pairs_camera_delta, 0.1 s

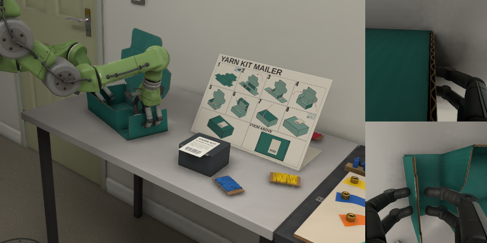R -137 -6 1483, -22 76 61, -52 -62 59, 21, tips 18 -32 132, 18 5 130, -18 5 130, -18 -31 131. L -308 -75 1719, 38 72 58, -57 -31 76, 7, tips 18 13 129, 18 -10 129, -18 -10 129, -18 12 129. Base. Camera 642, 5 -92 -40

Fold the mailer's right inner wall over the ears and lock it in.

R: position x=+2 y=+8 z=+1 rotation rx=-0.4 ry=+0.1 rz=-0.3 grip=-6 thumb thumb_x=+0 thumb_y=+4 thumb_z=-2 index index_x=+0 index_y=-3 index_z=-3 middle middle_x=+0 middle_y=-3 middle_z=-3 ring ring_x=+0 ring_y=+6 ring_z=-2 | L: position x=+0 y=+7 z=+3 rotation rx=+0.3 ry=+0.9 rz=-0.9 grip=-3 thumb thumb_x=+0 thumb_y=+0 thumb_z=+0 index index_x=+0 index_y=+2 index_z=-2 middle middle_x=+0 middle_y=+3 middle_z=-2 ring ring_x=+0 ring_y=-5 ring_z=-3 | base forward=+0 left=+0 turn_left=+0.0
